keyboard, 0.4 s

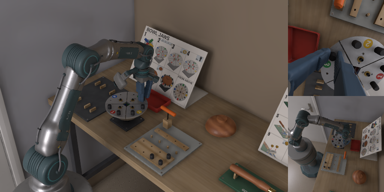R -19 1096 1494, -3 100 -2, -72 -3 -70, 16. Base. Camera 1202, 0 59 81, 100 1 0

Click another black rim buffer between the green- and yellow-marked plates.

> f1 z15
